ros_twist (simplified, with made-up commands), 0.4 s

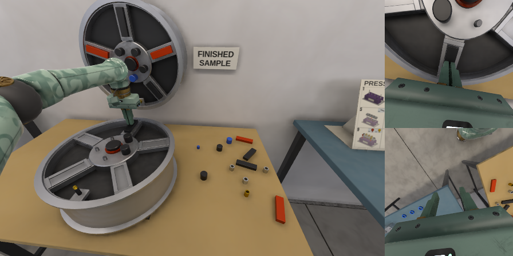R 391 -421 282, 1 0 -100, 0 100 0, 50. L 601 484 190, 1 0 -100, -28 96 0, 4. Base. Head 21 34. Camera 194 32 527, 77 30 -56, 37 -93 0

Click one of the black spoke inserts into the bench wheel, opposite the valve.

right_twist: {linear: {x: 0.000, y: 0.000, z: 0.000}, angular: {x: 0.00, y: 0.00, z: 0.00}}
right_gripper: {position: 0.050}
left_twist: {linear: {x: 0.001, y: 0.000, z: -0.013}, angular: {x: 0.00, y: 0.00, z: 0.00}}
left_gripper: {position: 0.007}
cmd_vel: {linear: {x: 0.000, y: 0.000}, angular: {z: 0.000}}
head: {pan: 0.00, tilt: 0.00}
